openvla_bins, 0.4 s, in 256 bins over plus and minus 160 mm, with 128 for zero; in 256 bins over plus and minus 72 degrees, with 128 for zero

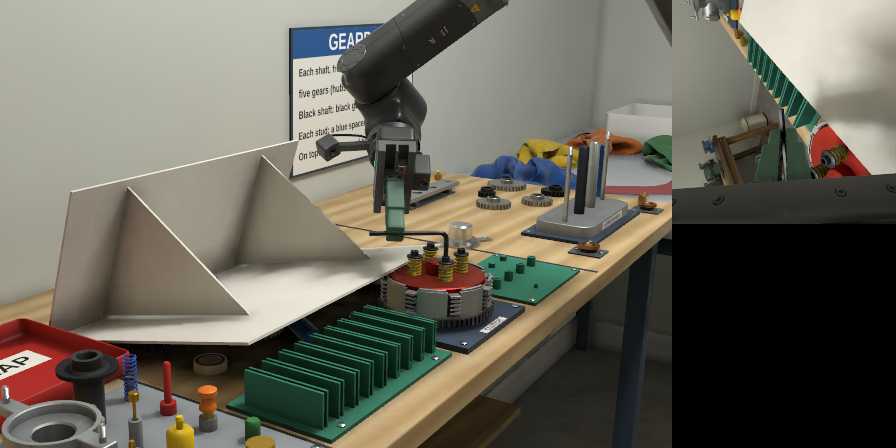R 71 4 1066, -3 74 -67, -2 67 74, 4. Base. Camera 394, 1 -97 -26

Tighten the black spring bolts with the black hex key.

128 128 126 127 123 127 45 128 128 128
